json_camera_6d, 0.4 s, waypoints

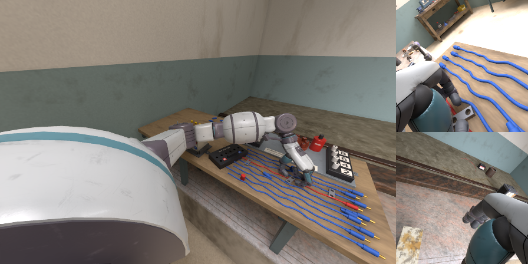R 678 156 10, 0 85 52, 94 -17 29, 119, tips 21 -14 152, 30 130 154, 6 130 155. L 410 210 595, 2 87 49, -50 -41 76, 15, tips 24 -33 133, 25 -83 136, 9 -54 93. Base. Head 70 31. Camera 498, 0 -86 -52
{"right": {"position": [0.678, 0.156, 0.010], "rotation": [-0.334, -0.489, 0.806, 0.943, -0.172, 0.286], "gripper": 0.119, "thumb": [0.021, -0.014, 0.152], "index": [0.030, 0.130, 0.154], "middle": [0.006, 0.130, 0.155]}, "left": {"position": [0.410, 0.210, 0.595], "rotation": [-0.866, 0.261, -0.426, -0.499, -0.414, 0.761], "gripper": 0.015, "thumb": [0.024, -0.033, 0.133], "index": [0.025, -0.083, 0.136], "middle": [0.009, -0.054, 0.093]}, "base": [0.000, 0.000, 0.000], "head": [1.222, 0.544]}

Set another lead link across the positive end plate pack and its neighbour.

{"right": {"position": [0.677, 0.155, 0.009], "rotation": [-0.341, -0.486, 0.804, 0.940, -0.177, 0.292], "gripper": 0.119, "thumb": [0.021, -0.014, 0.152], "index": [0.030, 0.130, 0.154], "middle": [0.006, 0.130, 0.155]}, "left": {"position": [0.410, 0.221, 0.602], "rotation": [-0.866, 0.256, -0.429, -0.500, -0.417, 0.759], "gripper": 0.015, "thumb": [0.024, -0.034, 0.133], "index": [0.025, -0.083, 0.136], "middle": [0.009, -0.054, 0.093]}, "base": [0.000, 0.000, 0.000], "head": [1.221, 0.544]}
